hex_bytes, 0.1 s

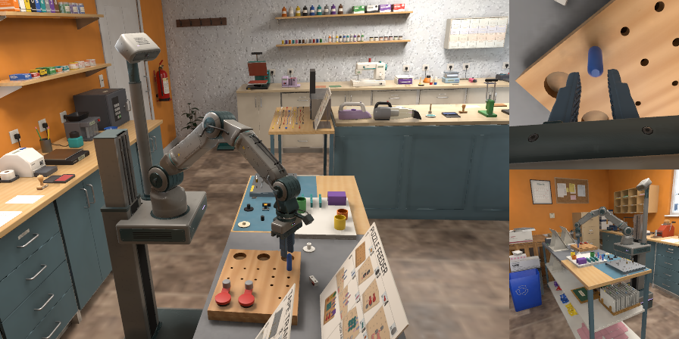R 78 711 1166, 0 100 0, -64 -1 -77, 27. Base. Camera 814, -1 34 94, 100 4 0

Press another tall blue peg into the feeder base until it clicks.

7177817BB800800800C15800800800
